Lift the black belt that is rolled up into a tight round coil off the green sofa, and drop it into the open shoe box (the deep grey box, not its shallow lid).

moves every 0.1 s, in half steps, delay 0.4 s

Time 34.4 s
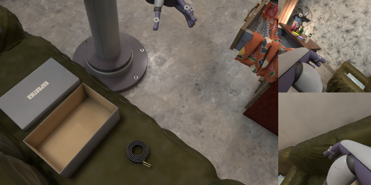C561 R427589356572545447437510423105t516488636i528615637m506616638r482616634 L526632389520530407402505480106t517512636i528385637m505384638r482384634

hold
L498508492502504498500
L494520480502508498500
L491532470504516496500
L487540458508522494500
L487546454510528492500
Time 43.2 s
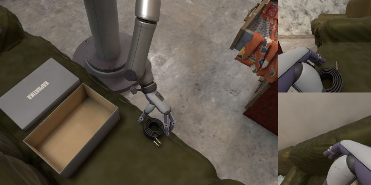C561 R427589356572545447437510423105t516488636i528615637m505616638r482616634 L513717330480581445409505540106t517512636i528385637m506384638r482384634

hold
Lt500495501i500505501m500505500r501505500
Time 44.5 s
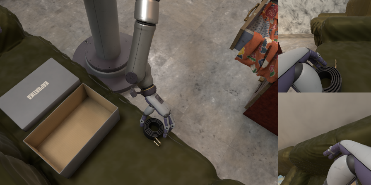C561 R427589356572545447437510423105t516488636i528615637m505616638r482616634 L513719329481581445409505540087t517500637i527397638m506396638r483396634

Lt501495501i500503500m500501500
Lt501486501i499508501m500502500
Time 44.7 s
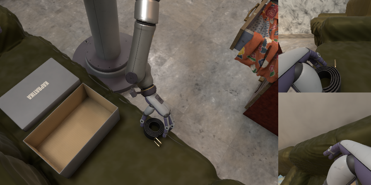C561 R427589356572545447437510423105t516488636i528615637m505616638r482616634 L513719329481581445409505540084t516500637i527399638m505399638r484399634

Lt501478500i499512500m500504499
L500500498i499511500m500507499
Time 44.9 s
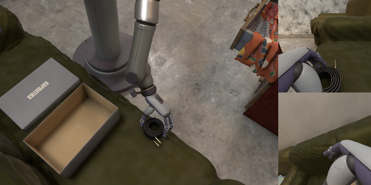C561 R427589356572545447437510423105t516488636i528615637m505616638r482616634 L513719329481581445409505540085t516501637i527398638m506401638r484403634

L500490498t500480500i499511500m500508499r500504500
L498472500
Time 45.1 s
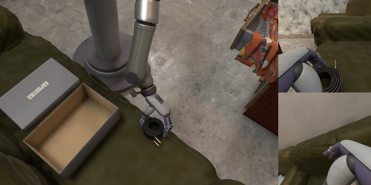C561 R427589356572545447437510423105t516488636i528615637m505616638r482616634 L513719329481581445409505540083t516500637i527399638m505401638r484405634

L494448500
L488428500502504498500
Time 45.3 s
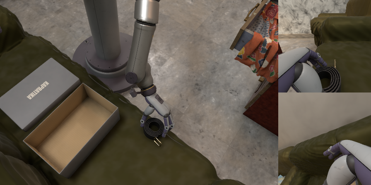C561 R427589356572545447437510423105t516488636i528615637m506616638r482616634 L513719329481581445409505540080t517498637i527401638m506401638r484404634

L478416499502506498500
L462408501504508496500
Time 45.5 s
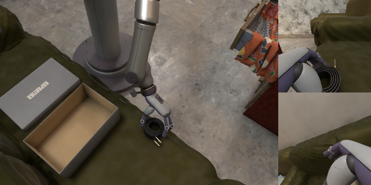C561 R427589356572545447437510423105t516488636i528615637m506616638r482616634 L513718329481581445409505540080t516498637i527401638m506401638r484405634

L446410503504512496500
L432416502504514496500
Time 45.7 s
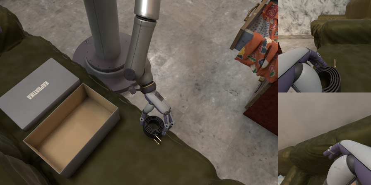C561 R427589356572545447437510423105t516488636i528615637m506616638r482616634 L512712329481581445409505540080t516498637i527401638m505401638r484405634

L420428504506514494500
L412440504506514494500
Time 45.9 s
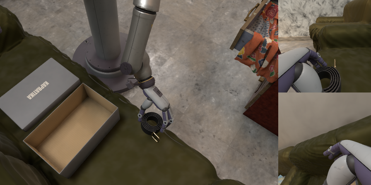C561 R427589356572545447437510423105t516488636i528615637m506616638r482616634 L509702329480582446410506543080t516498637i527401638m506401638r484405634

L404450504506516494500
L400460506506516494500
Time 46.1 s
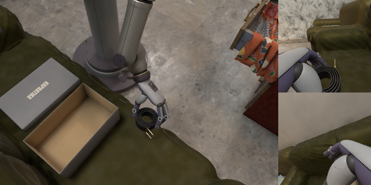C561 R427589356572545447437510423105t516488636i528615637m506616638r482616634 L503693330479583448412507547080t516498637i527401638m506401638r484405634

L398470506506516494500
L396480506506516494500
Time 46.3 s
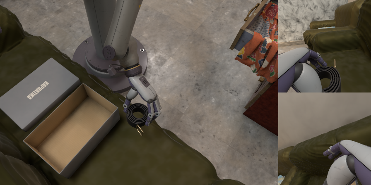C561 R427589356572545447437510423105t516488636i528615637m505616638r482616634 L494685330478585451415508552080t516498637i527401638m506401638r484405634

L396492506504514494500
L394500505504514496500
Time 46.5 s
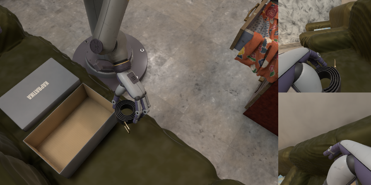C561 R427589356572545447437510423105t516488636i528615637m506616638r482616634 L483680331478586455418509557080t516498637i527401638m506401638r484405634

L402510508504512496500
L412516506502510496500
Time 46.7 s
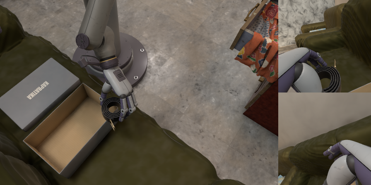C561 R427589356572545447437510423105t516488636i528615637m505616638r482616634 L472678332477588458422509562080t516498637i527401638m506401638r484405634

L432522504502508498500
L454520503502506500500
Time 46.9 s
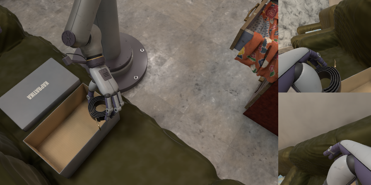C561 R427589356572545447437510423105t516488636i528615637m505616638r482616634 L460677333477589460425510566080t516498637i527401638m506401638r484405634

L474514501
L488506500
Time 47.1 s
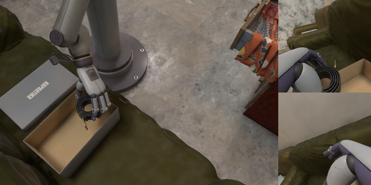C561 R427589356572545447437510423105t516488636i528615637m505616638r482616634 L449679334477590463428510569080t516498637i527402638m506401638r484405634

hold
hold
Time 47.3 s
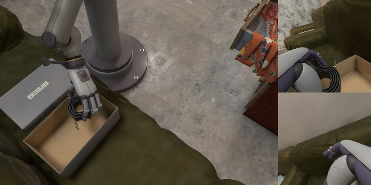C561 R427589356572545447437510423105t516488636i528615637m505616638r482616634 L443681334477590464430510571080t516498637i527402638m506401638r484405634

hold
L502518504502496500500
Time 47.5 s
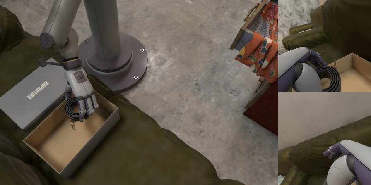C561 R427589356572545447437510423105t516488636i528615637m505616638r482616634 L440683334477591465431510571080t516498637i527402638m506401638r484405634

L504540506504492500500
L504564508506488500500t499480500
L504576508508486502500
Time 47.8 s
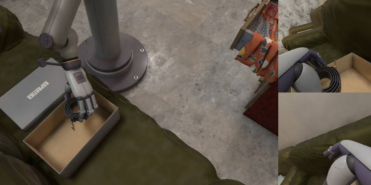C561 R427589356572545447437510423105t516488636i528615637m505616638r482616634 L440683334476590464431510572080t516498637i527402638m506401638r484405634

L504586508
L502588506
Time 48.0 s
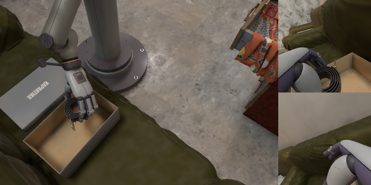C561 R427589356572545447437510423105t516488636i528615637m505616638r482616634 L440684335477591465430510571080t516498637i527402638m506401638r484405634

L500578506
L502560502498498500500
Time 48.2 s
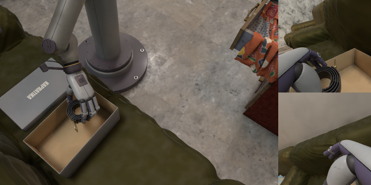C561 R427589356572545447437510423105t516488636i528615637m506616638r482616634 L441691335478591466427508568080t516498637i527402638m505401638r484405634

L500540500
L500526500500500500500
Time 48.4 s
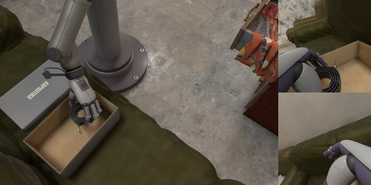C561 R427589356572545447437510423105t516488636i528615637m506616638r482616634 L441700336479592467425506565080t516498637i527402638m506401638r484405634

L500512500
hold
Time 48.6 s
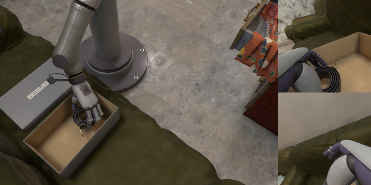C561 R427589356572545447437510423105t516488636i528615637m505616638r482616634 L441709337479592468425506565080t516498637i527402638m505401638r484405634

hold
hold
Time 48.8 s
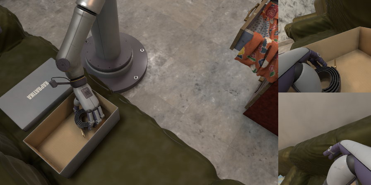C561 R427589356572545447437510423105t516488636i528615637m505616638r482616634 L441714337479592467424506565080t516498637i527402638m506401638r484405634

hold
L500500498
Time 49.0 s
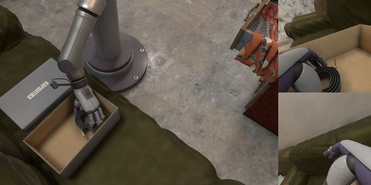C561 R427589356572545447437510423105t516488636i528615637m506616638r482616634 L441716337479592467424506565080t516498637i527402638m505401638r484405634

hold
hold
hold
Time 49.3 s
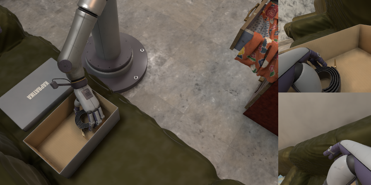C561 R427589356572545447437510423105t516488636i528615637m505616638r482616634 L441716337479592467424506565080t516498637i527402638m506401638r484405634

Lt500490500i500505500m500504500r500502500
L500498500t500499500i500499500m500499500r500499500
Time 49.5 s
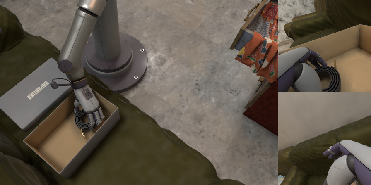C561 R427589356572545447437510423105t516488636i528615637m506616638r482616634 L441716337479592467424506565080t516498637i527402638m506401638r484405634

L500496500t500501500
L500494500t500501500i500498500m500498500r500498500
L500490500t500502500i500498500m500498500r500498500
L500482500t500502500i500497500m500497500r500497500
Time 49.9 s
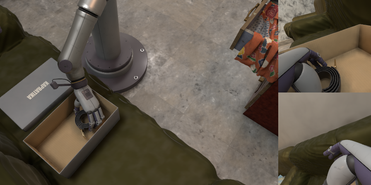C561 R427589356572545447437510423105t516488636i528615637m506616638r482616634 L441716337479592467424506565080t516498637i527402638m505401638r484405634

L502464502t501508500i501491500m500491500r499488500
L502446504t501511499i501487499m500486500r499485500
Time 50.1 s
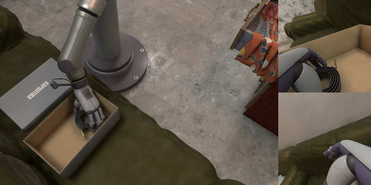C561 R427589356572545447437510423105t516488636i528615637m506616638r482616634 L441716337479592467424506565083t515500637i527400638m506400638r484404634

L506426508
L510412514r499492500
